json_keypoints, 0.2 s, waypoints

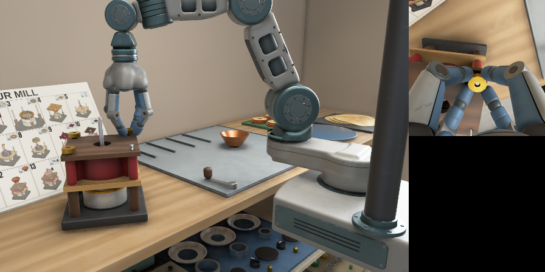R 492 317 184, 0 0 -100, -94 -34 0, 24, tips 0 -21 158, 22 0 159, 0 23 158, -21 0 158. Base. Camera -265 817 397, 68 -69 -26, -71 -70 0
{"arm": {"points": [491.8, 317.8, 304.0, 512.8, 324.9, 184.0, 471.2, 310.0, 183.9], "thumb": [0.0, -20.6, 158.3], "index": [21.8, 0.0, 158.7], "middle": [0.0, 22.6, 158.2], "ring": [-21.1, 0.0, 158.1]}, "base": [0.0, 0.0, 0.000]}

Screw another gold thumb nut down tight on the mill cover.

{"arm": {"points": [491.9, 317.8, 302.9, 505.0, 320.4, 182.9, 479.1, 314.5, 182.9], "thumb": [0.0, -11.5, 152.7], "index": [4.1, 0.0, 149.1], "middle": [0.0, 5.2, 149.6], "ring": [-5.0, 0.0, 149.5]}}
